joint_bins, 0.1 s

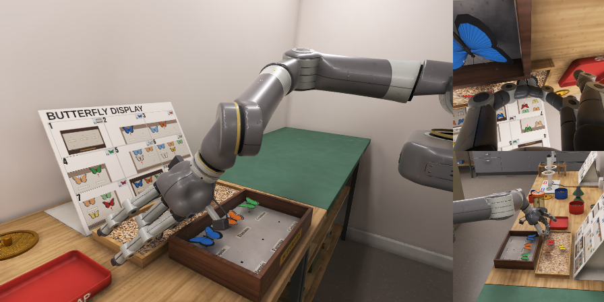R joints -7 83 74 100 83 -89 -126, 533 505 850, 56 17 -81, -2 98 19, 0, tips 0 -10 158, 30 95 176, 0 7 160, -30 96 176. Torso joints 766. Base. Camera 132 819 1156, 57 -78 -26, -80 -60 5

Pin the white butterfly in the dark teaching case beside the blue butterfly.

129 125 130 130 130 128 128 0 128 128 128 128 128 128 128 128 128 128 127 129 128 128 128 128
